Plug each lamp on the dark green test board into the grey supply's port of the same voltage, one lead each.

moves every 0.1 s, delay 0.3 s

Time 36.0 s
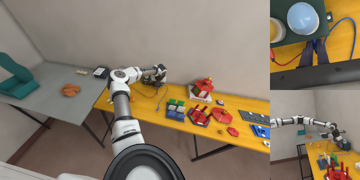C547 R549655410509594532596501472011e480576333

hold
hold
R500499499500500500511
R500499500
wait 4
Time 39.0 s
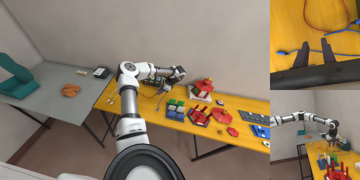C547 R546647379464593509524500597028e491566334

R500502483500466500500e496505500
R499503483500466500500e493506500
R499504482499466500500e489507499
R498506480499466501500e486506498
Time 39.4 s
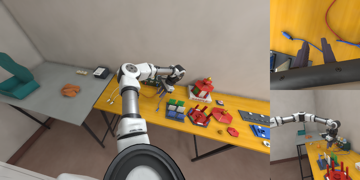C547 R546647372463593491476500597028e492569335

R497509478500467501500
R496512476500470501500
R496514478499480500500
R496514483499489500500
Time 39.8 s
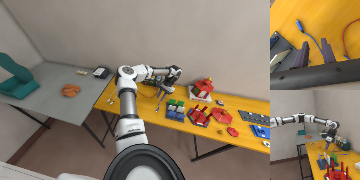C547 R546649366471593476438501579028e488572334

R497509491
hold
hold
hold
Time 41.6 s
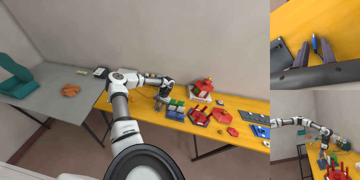C547 R541663350480592467415500553028e477578332

R501502498
hold
hold
hold
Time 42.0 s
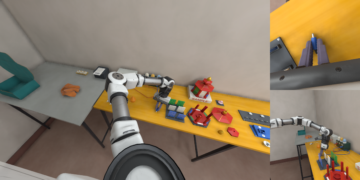C547 R541663350480592468415500553011e477578332

hold
R499493501
R497483505
R488471515500503500500
R478467523500508500500e491480496
R470470529499516500500e493478496
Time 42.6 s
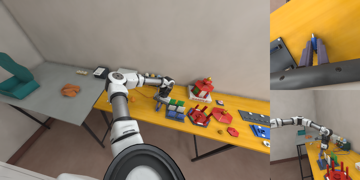C547 R541662350480592467415500553011e477578332

R468477531499523501500
R470484529499528501500
R473489525499531501500
R475492523499532501500e498489498
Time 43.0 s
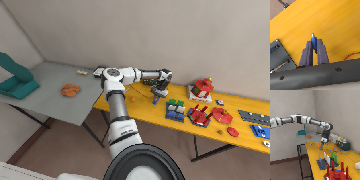C547 R533650358477592469422501562011e474571331

R477494522499533501500
R477495521499533501500
R477497521498532501500
R477497521498532501500e489491494
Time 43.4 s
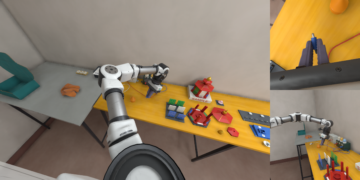C547 R522645369465591480454502589011e472566330

R478498522498532501500e490490494
R477498521498532502500e488491493
R477499521498532502500e485494492
R477500521498532502500e482494490
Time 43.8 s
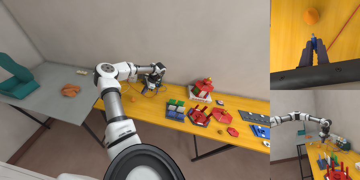C547 R512644377458591495498504600011e469564328

R477500522498532503500e483495490
R477501522498532503500e483494489
R477501521499532503500
R478501521499532504500
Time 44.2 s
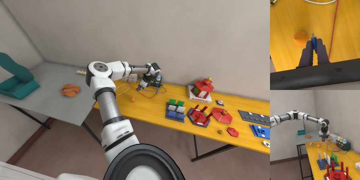C547 R503643386458590512542508590011e463561325

R478502521499532504500
R478503521499532504500e482497487
R477504520499532505500
R477504521500532505500
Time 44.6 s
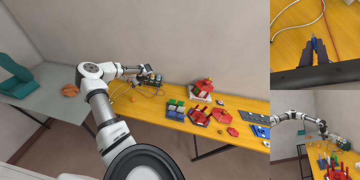C547 R493643395462588528577513563011e456559320

R477505522501531505500
R474507525501530505500
R472510528502529505500e488509492
R472514532502525504500e493514497
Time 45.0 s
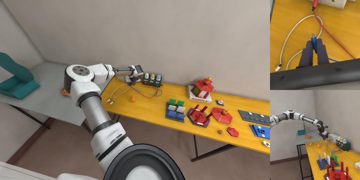C547 R484645404473587542595519522011e448559315

R475517533502519504500e499522504
R483517528501511502500e504522508
R492514520501505501500e507516509
R498507511e506509507
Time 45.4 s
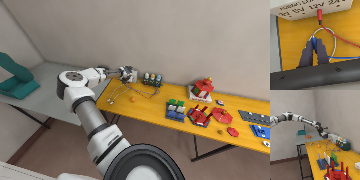C547 R475648413484585551596525488011e443563312

Re501505501
hold
hold
R501500503497499501500
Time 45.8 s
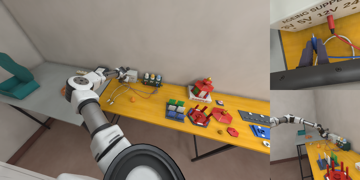C547 R468655424490584554593528474011e445570315

R501501506494499502500
R502502508491498502500
R501501507491498503500
R502500507494499502500
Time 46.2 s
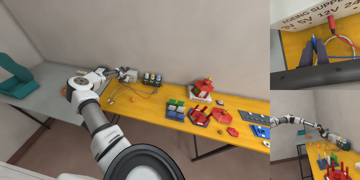C547 R468655424489584553593528475011e446571315

R502500507497499501500
R502500507
R501500507
R501500506
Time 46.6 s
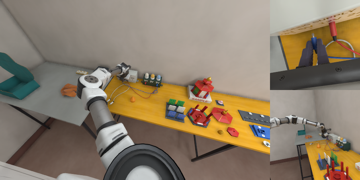C547 R469655427485589543592528473011e453573321

R502500506
R503500507
R503500508
R503500509
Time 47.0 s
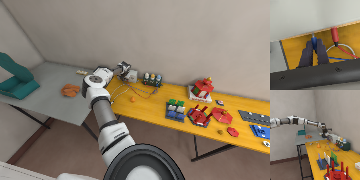C547 R469655430485590542592528474011e456575323

R503500510
R503500510
hold
hold
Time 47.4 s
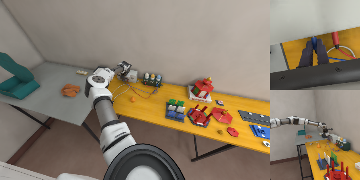C547 R470655431484590540592528474011e458576324

R502500504
R501500502
R501500500
R500500499
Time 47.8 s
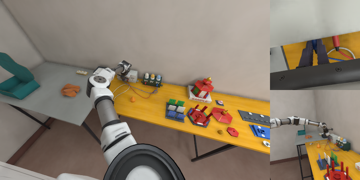C547 R470655432484590540592528474011e459577325

Re499495499
hold
hold
hold
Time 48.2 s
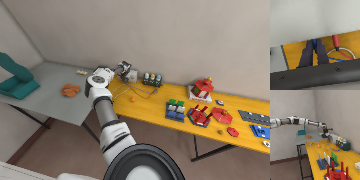C547 R470655432485589542592528474011e457576324

R501499498500500500512
R501499499
hold
hold
R499500500
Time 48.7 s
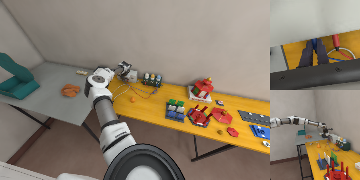C547 R470656432485589542592528474011e458576324

hold
hold
hold
R501492494
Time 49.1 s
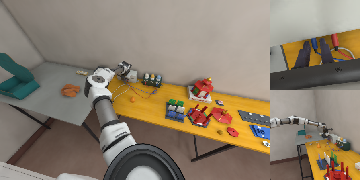C547 R470656431485589542592528474023e457575324

R502483487500498500500
R500478477501489499500
R497481469501479497500
R495489469501472496500e492476490
R494495473502468496500e498483495
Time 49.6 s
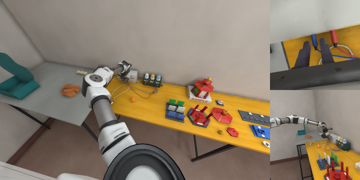C547 R471653429484589542593528475023e455572322

R494499477503466497500e503488499
R494500478503465497503e504492501
R494500479503465497500e506494503
R495500480503465498500
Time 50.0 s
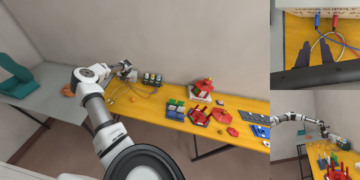C547 R469647417474589537597524510023e451562318

R495500480504466499500
R495501480504466499500
R494501479504465499500e505499503
R494501479504465500500e507500505
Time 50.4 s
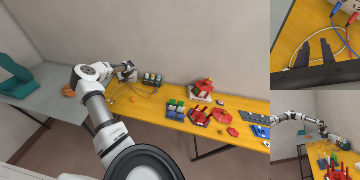C547 R467646410463589527584519550026e453560319

R494500479504466501500e506500504
R495501480504466502500e505504504
R495501480504466502500e504505504
R495502480504466502500e503505503
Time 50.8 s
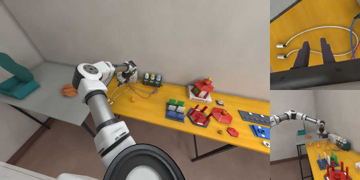C547 R464647400453588510545514588026e455560320

R494503479503466503500e503506503
R494504479503465503500e502507503
R494505479502465504500
R493506478502466504500
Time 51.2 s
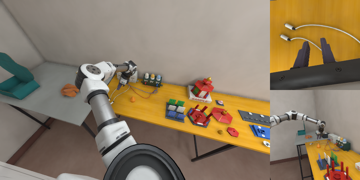C547 R462647393450587494505509599026e456561321

R492510475501468504500
R489513473501471504500e489508494
R489515476501480503500e489505494
R491514482500490501500
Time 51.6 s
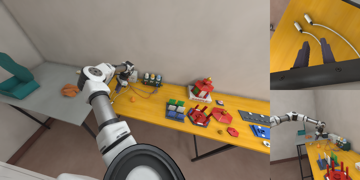C547 R460649383455585472451503587026e456565322

R494509490
R498503497500499500500
hold
hold
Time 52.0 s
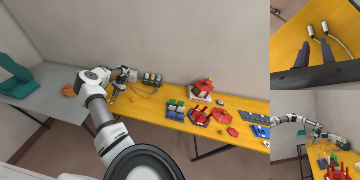C547 R456655373462584460428500569026e452567319

R497504495500499500500
R494509490500498500500
R491513485500497500500
R491514485500497500500
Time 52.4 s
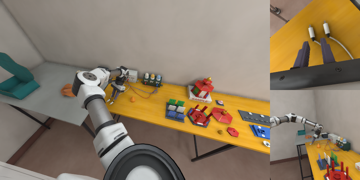C547 R455655372462584460427500568026e451568319

R492512489
R496510494
hold
hold
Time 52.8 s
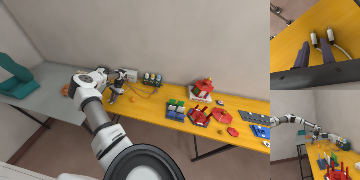C547 R452660367464584459425500566026e447569316

hold
R500500500500500500475
hold
R499500499
hold
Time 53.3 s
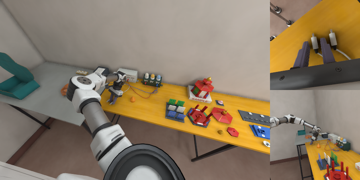C547 R451663366464583458424500565026e446570316

hold
hold
hold
hold
R501491502
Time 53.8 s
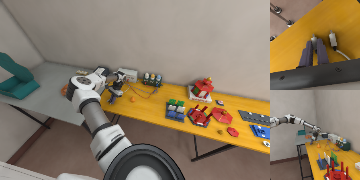C547 R451663366464583458424500565010e446570315

R502481506500501500500e503487500
R503470514500509500500e507480502
R504467520499518500500e511479505
R504471524499526500500e509480502
R504479524499530500500e507483501
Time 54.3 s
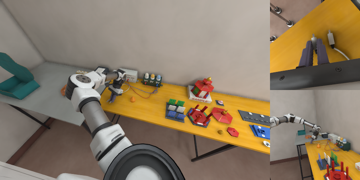C547 R451658367463584459425500566010e446568315

R503486522500532499500e503484498
R503490521499533499500e501487497
R502492520499533500500e495494494
R502494521498533500500e491501493
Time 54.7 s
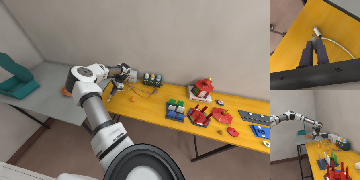C547 R453647377451583474455501589010e450561317

R502495521498533500500e491499493
R503496522498533500500e494495494
R503497522498533501500e495493494
R502499522497533501500e495495494
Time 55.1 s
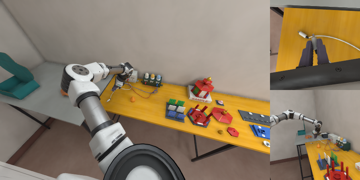C547 R454643385445583497500504600010e448557315

R502499522497533501500e494495493
R502500521497532502500
R503501521497532503500
R503502521497533503500
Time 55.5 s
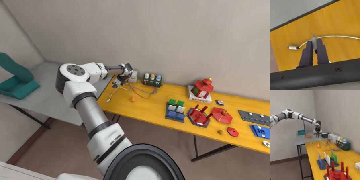C547 R455643394448583519545508589010e446555312

R503502522497533504500
R503502521498533504500e494501495
R503504521498533505500e495502496
R502505521499532506500e495503496
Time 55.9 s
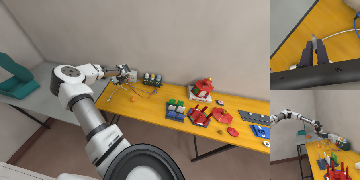C547 R456643403458583537580514559010e443555310

R502507522499532506500
R503508524500532506500
R503512528500530506500
R503515530501526506500
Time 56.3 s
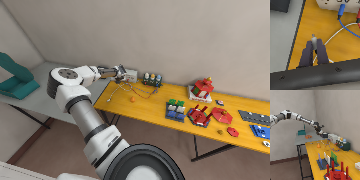C547 R457645411470582550595521522010e441556308

R502516526501517504500
R500514519501509502500
R500508510
hold
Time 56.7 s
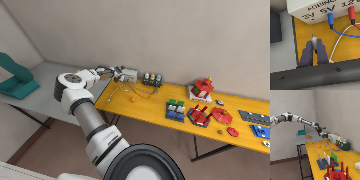C547 R458650423488580559593530479010e441563310

hold
hold
R500500500
hold
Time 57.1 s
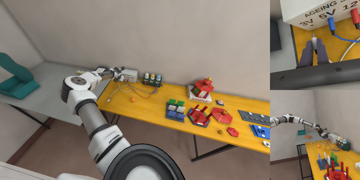C547 R458653427490579560592531474010e443568313

R500501502
R500504506498500501500
R501506509e511504510
R502505510498500500500e511505510
R502502509
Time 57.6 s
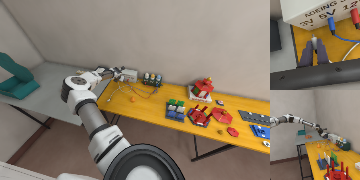C547 R458653427490579560592531475010e443569313

R502501507
R502500507
R502500507
R502500507
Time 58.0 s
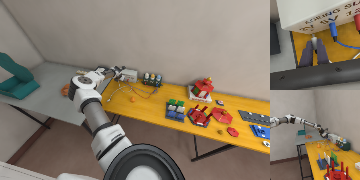C547 R458655431489581558591531474010e447571317

R502501507
R502501508
R502501509
R503500510
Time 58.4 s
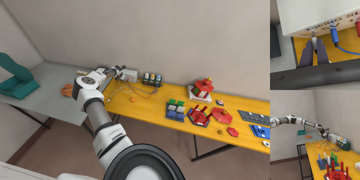C547 R459655434489581558591531474010e449573318

hold
hold
R501500504
R500500502
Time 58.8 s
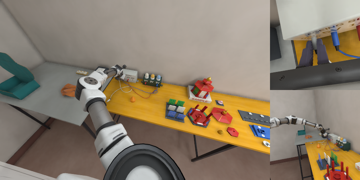C547 R460655435489582557591531474010e451574320

R500500500
R500500499
hold
hold
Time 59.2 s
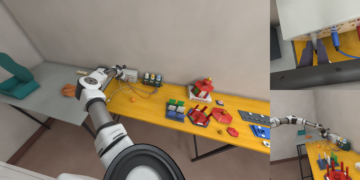C547 R460655435489581557591531474010e451574320

R500500499500500500512
hold
hold
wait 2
R500499500
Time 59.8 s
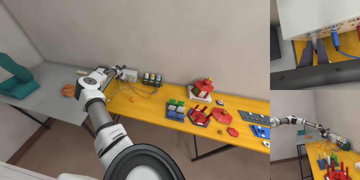C547 R460655435489581558591531474010e450574319

hold
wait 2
R501493494
R501486487500498500500
R500480477499490499500e492470490
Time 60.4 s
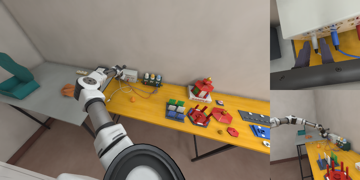C547 R460655435489581558591531474022e450574319

R498482471498481498500e497467492
R497488471498473497500
R496495474499469496500
R496498478499467496500e504497502
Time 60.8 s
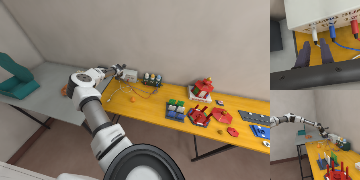C547 R460649428485581556594530482022e447567316

R496499480499467496503e504504504
R496499482500467496500e506507507
R496500482501468497500e508503507
R496500482501468497500e510502508
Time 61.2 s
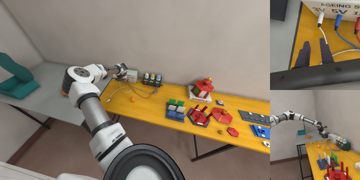C547 R458647419469583547595526518022e448560315

R496500481501467497500e510501507
R496500482502467496500
R496500482502468497500
R496501482502468497500
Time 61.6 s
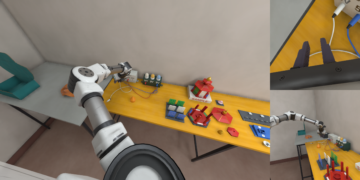C547 R456646410454584528575520563025e451561318

R497501482502467498500e507505505
R496501482503467498500e505505504
R496501482503468499500e505504504
R496502481504468499500
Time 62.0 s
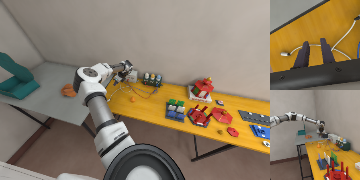C547 R455647403450586508539514591025e453564320

R496502482504468499500
R495503482503467499500
R496503482503467500500e499506500
R496504481503468501500e498503499
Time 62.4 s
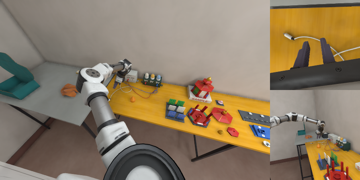C547 R454647395452587490495509599025e455565321

R495505480504468501500
R493510477503470501500
R491513475502473501500
R492515479501482501500
